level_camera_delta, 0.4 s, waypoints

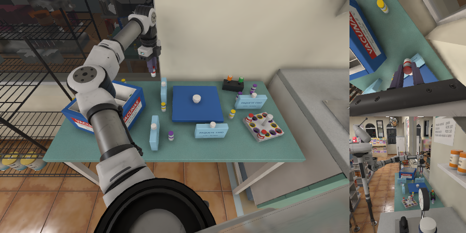R -107 440 644, 1 100 0, 47 0 89, 21. Base. Head -16 52. Camera 598, 0 79 62, 100 0 0

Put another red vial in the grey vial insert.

R639500454500500499492
